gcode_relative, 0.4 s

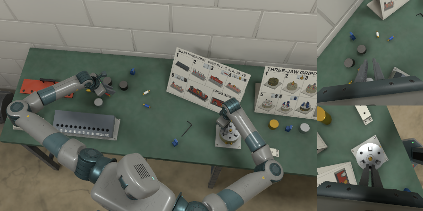R 625 -174 87, 0 0 -100, -95 31 0, 9. L 532 474 121, 36 -21 -91, -50 -86 0, 19. Base. Camera -92 -252 1846, 35 23 -91, 46 -89 -5

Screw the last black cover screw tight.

T1 G91 G1 X-0.8 Y0.2 Z0.9 A-0.1 B-0.1 C10.2 S22.8
